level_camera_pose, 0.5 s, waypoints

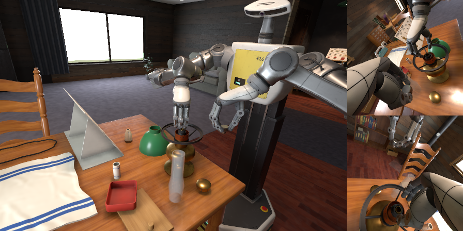R 55 325 686, 0 100 0, -7 0 -100, 42, tips 14 22 134, 25 79 136, 6 80 135, -11 80 132. L 180 259 533, 0 100 0, 98 0 -19, 18, tips 16 -34 134, 25 -68 135, 6 -68 135, -11 -63 132. Base. Camera 1317, 2 40 92, 100 -5 0
R514581422500600500493500400042t500500500i500500500m500500500r500500500 L545565383500600500598500481018t500500500i500500500m500500500r500500500 B500500500

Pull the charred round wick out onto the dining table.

R513588422500600500493500400026t501509500i500491499m500491499r500490500 L545565383500600500598500481003t499481494i498513496m501507497
